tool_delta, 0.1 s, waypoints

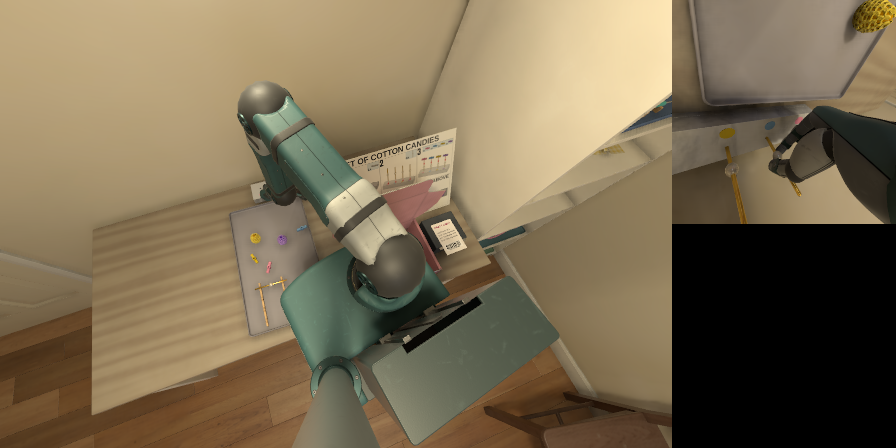R -239 873 575, -6 37 93, -70 64 -30, 4, tips 15 33 124, 16 58 125, 7 45 63. Base. Head -30 66. Camera 943, 0 91 41, 100 0 0

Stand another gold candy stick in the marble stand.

R503502502500500500496t501506499i501494498m500500500 B500500500 E501499
